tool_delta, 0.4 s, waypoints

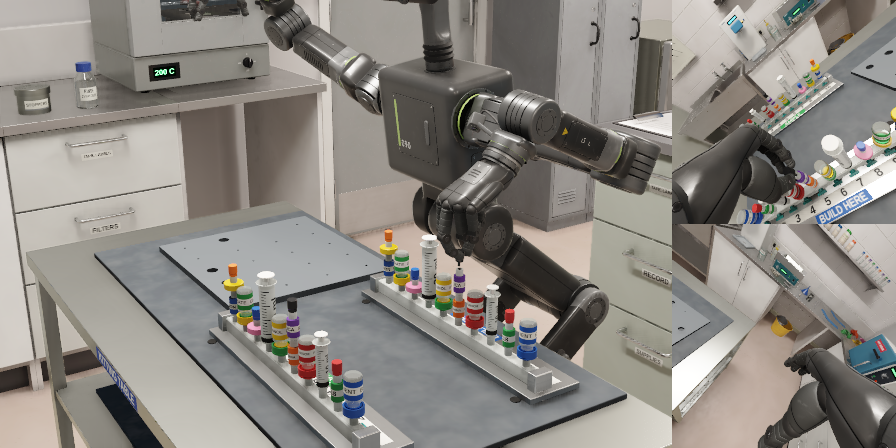R -270 261 2210, 0 100 0, -87 0 -50, 96, tips 15 -12 123, 21 106 124, 4 106 125, -13 107 122, -28 104 102. L 173 514 1327, -3 100 -1, 87 3 50, 5, tips 15 -34 124, 24 -53 125, 6 -54 125, -10 -43 56, -22 -42 51. Base. Camera 1534, -1 33 94, 100 2 0

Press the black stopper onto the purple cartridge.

R500500500 L500501508500500500495t499489497i499504498m499509495r500500500l500500500 B500500500
